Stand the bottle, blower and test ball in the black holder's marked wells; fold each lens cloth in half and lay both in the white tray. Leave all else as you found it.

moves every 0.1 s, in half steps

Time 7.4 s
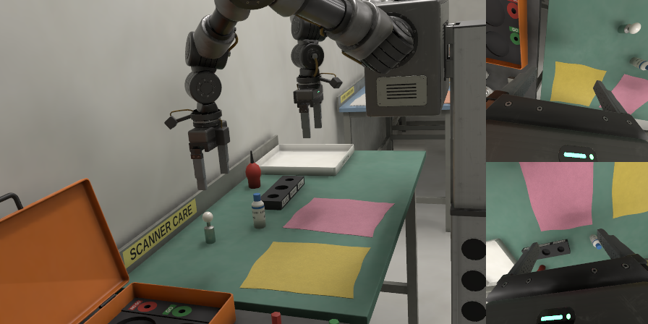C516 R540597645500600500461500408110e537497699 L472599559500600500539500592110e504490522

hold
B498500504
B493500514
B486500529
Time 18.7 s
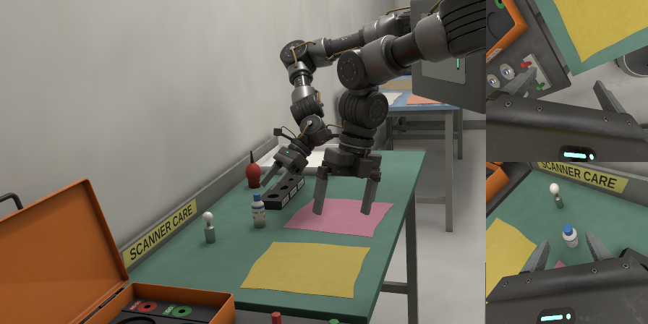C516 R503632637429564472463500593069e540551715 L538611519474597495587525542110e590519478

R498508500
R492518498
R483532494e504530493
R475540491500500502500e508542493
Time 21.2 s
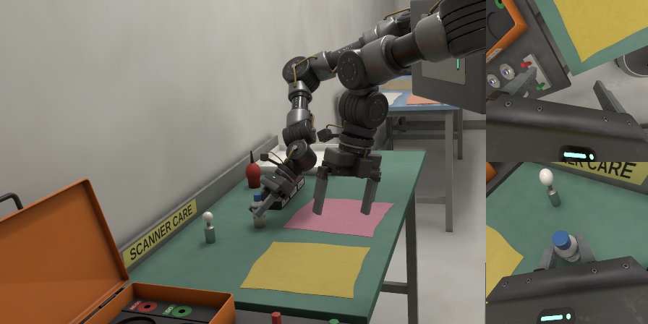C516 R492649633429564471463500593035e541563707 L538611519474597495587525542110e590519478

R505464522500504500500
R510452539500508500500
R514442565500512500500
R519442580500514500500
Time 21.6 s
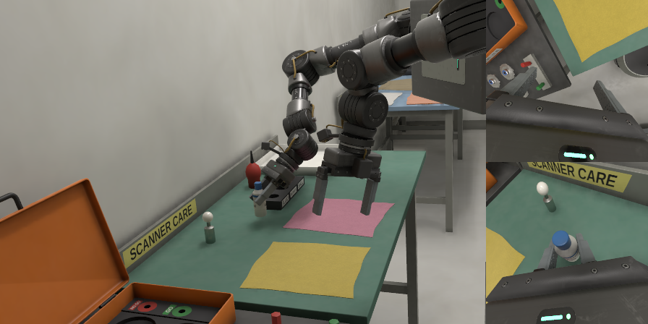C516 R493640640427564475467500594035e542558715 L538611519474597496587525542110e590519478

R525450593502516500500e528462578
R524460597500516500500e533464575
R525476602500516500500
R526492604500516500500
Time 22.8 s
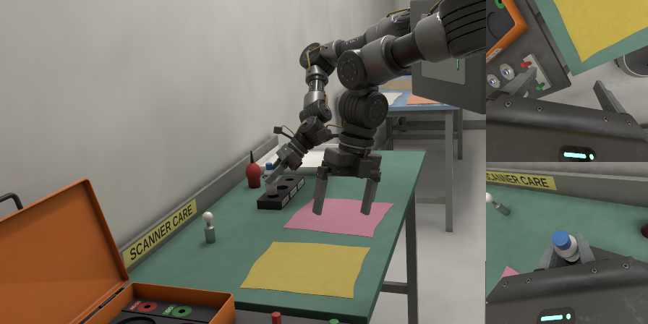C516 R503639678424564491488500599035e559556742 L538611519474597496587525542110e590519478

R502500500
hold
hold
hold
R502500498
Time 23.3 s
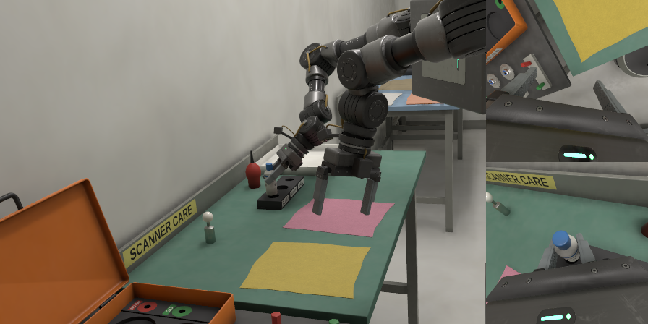C516 R503640678424564491488500599035e560556742 L538611519474597495587525542110e590519478

R504502499500500502500
R506506499499500504500e510518502
R504510499e512522503
R502510500e512522503
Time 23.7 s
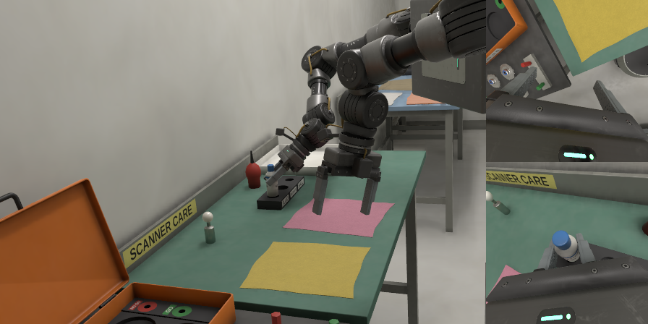C516 R504641678423563491488500599035e561559743 L538610519474597495587525542110e590519478

R502512500e504514499
R502512500
R500512498
R500512500
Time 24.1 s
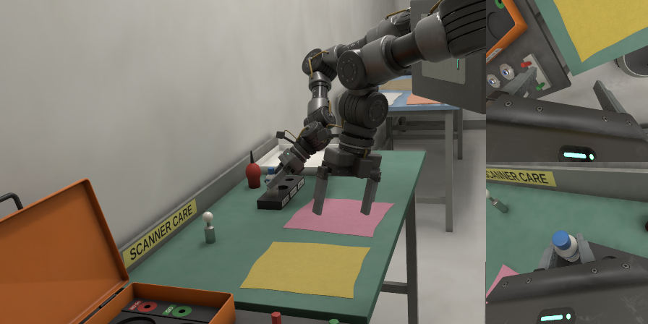C516 R504643678423563491488500599035e561561742 L538611519474597495587525542110e590519478

R500512500
R502512500
R500512500
R500512500
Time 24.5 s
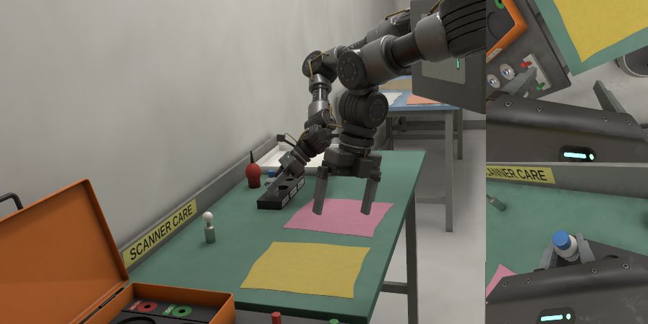C516 R504646678423563491488500599035e561563741 L538610519474597495587525542110e590519478

R500512500
R500512500
R500510500
R500500500
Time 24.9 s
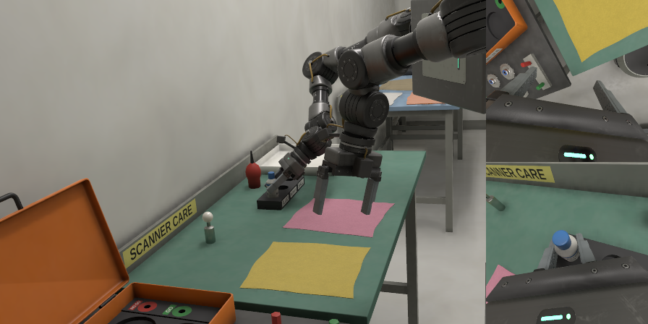C516 R504647678422562491488500599035e561564740 L538610519474597495587525542110e590519478

hold
R500500500
hold
hold
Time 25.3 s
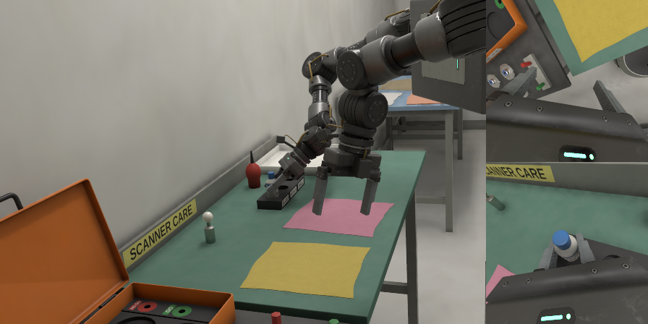C516 R504647678423563491488500599035e561564741 L538611519474597495587525542110e590519478

hold
R500500500500500500523
hold
hold
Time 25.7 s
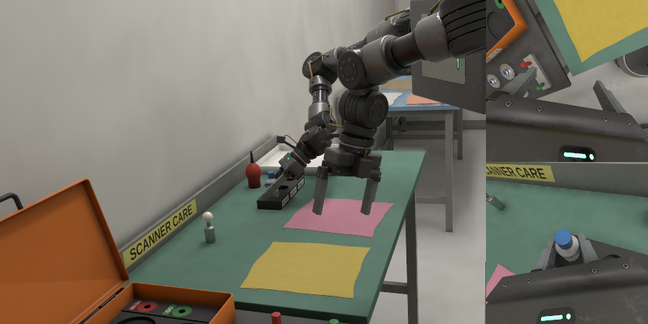C516 R504647678423563491488500599049e561564741 L538610519474597495587525542110e590519478

hold
hold
hold
R504496501
R510490502
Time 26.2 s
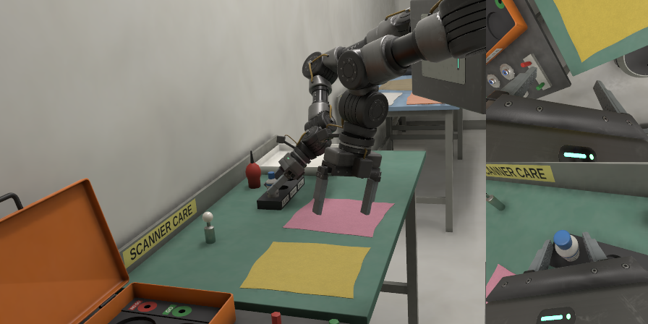C516 R504647678423563491488500599058e561564741 L538610519474597495587525542110e590519478

R518478504500500500514
R530462504
R537448508500502500529
R535434516498508500500
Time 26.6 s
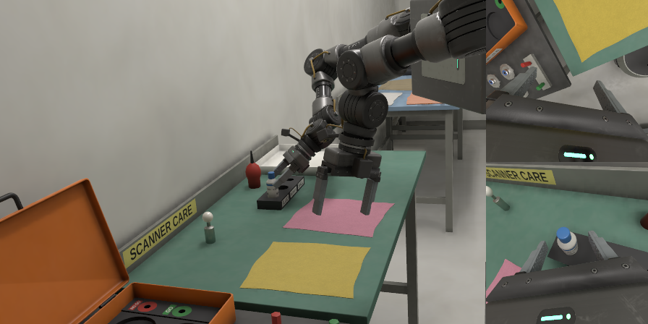C516 R509640679423563491488500599086e564561745 L538611519474597495587525542110e590519478

R525430526498512498500
R509434543498518498500
R495444560500522498500e517440532
R483462578500526498500
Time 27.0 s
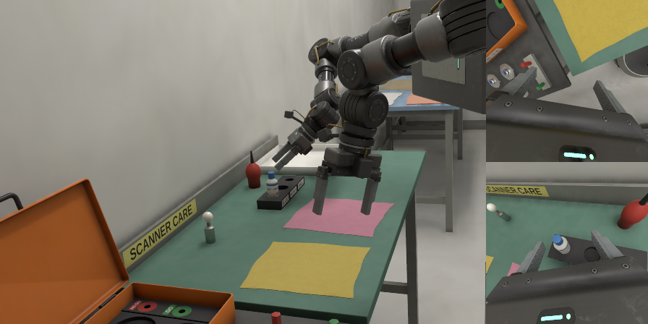C516 R512628686423564499499501600089e568552752 L538611519474597495587525542110e590519478

R477478593500528498500
R475494603501530496500
R474502607500530498500
R477512605500530498500
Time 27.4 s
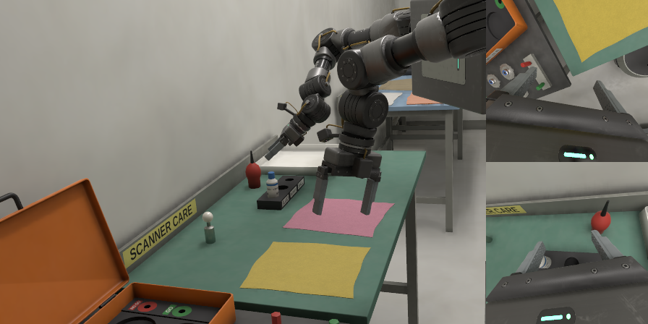C516 R507625705425565513518501598089e573546757 L538610519474597495587525542110e590519478

R478522600500528498500
R478530589502526500500
R484534574502522500500e498504498
R488528553502518500500
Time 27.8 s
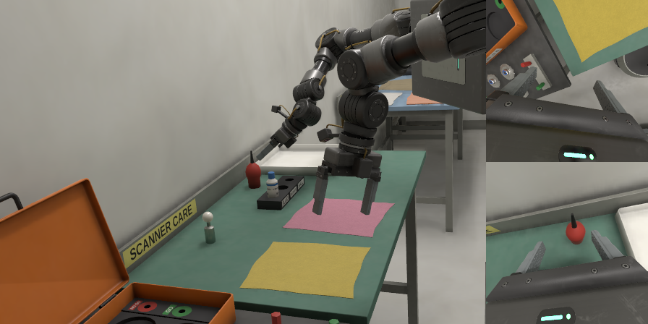C516 R503630723428565527535500594089e575546758 L538610519474597495587525542110e590519478

R491516533500512500500
R497510514
hold
R502500500
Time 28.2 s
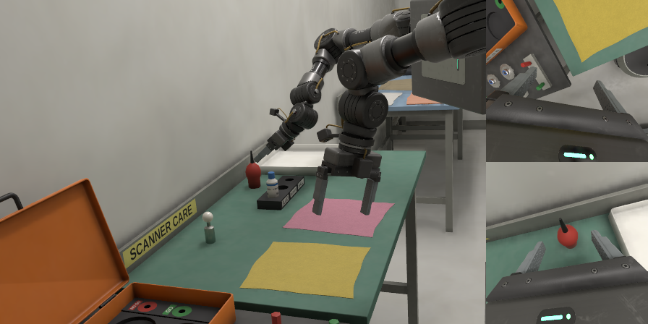C516 R502632727430565530540500592089e575546758 L538611519474597495587525542110e590519478

hold
hold
hold
R496508499
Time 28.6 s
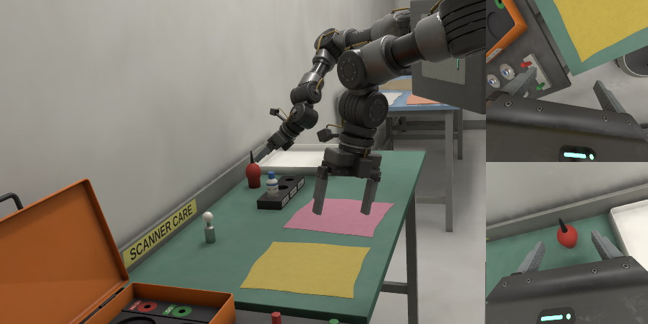C516 R502632727430565530540500592089e575546758 L538610519474597495587525542110e590519478

R492518500
R483532504
R474542509502500502500
R467548509
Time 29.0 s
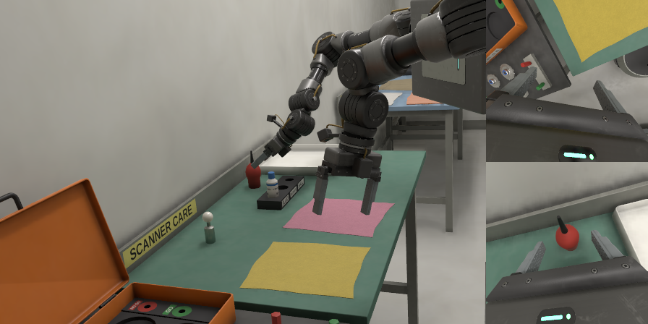C516 R498639728430564531540500592089e572549755 L538610519474597495587525542110e590519478

R466548513
R466542513
R471536512
R477526509
